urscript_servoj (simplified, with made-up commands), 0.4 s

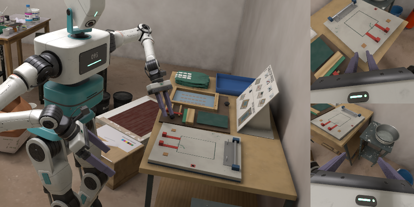R joints -21 69 29 120 -87 64 -23, 450 -341 993, 54 46 -71, 64 -77 0, 128. L joints 101 85 -125 137 -133 42 43, 423 257 906, 56 -27 -78, -44 -90 -1, 31. Torso joints 378. Base. Camera 971 -1179 1719, -36 82 -45, 89 44 9
right: servoj([-0.3630, 1.1972, 0.5137, 2.0897, -1.5251, 1.1135, -0.4039])
right: rq_move(0)
left: servoj([1.7667, 1.4757, -2.1760, 2.3869, -2.3295, 0.7258, 0.7508])
left: rq_move(194)
set_torso([0.378])
set_base([0.000, 0.000, 0.0000])

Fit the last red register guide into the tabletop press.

right: servoj([-0.3629, 1.1987, 0.5132, 2.0905, -1.5267, 1.1134, -0.4015])
left: servoj([1.7906, 1.6935, -2.1211, 2.2261, -1.6215, 0.6797, -0.2893])
set_base([0.000, 0.000, 0.0003])
